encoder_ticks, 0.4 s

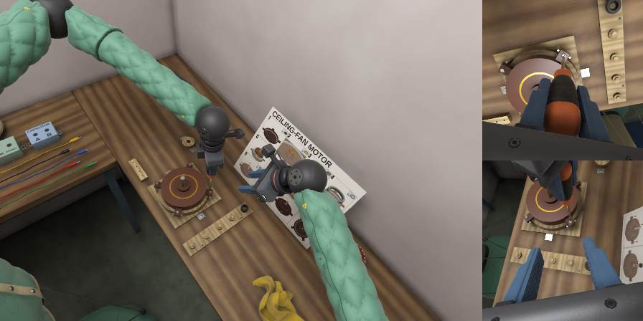R joints 68 35 -77 105 -78 65 -49, 690 49 1102, -22 62 -76, 94 35 1, 46. L joints 86 49 -103 117 -100 77 45, 659 183 1031, 0 0 -100, -42 -91 0, 29. Torso joints 846. Base. Camera 370 -218 1801, 41 40 -82, 79 -60 10
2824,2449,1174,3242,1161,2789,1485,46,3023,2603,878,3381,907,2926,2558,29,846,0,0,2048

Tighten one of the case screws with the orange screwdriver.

2824,2449,1174,3242,1161,2790,1485,46,3033,2597,856,3378,906,2910,2189,19,846,0,0,2048
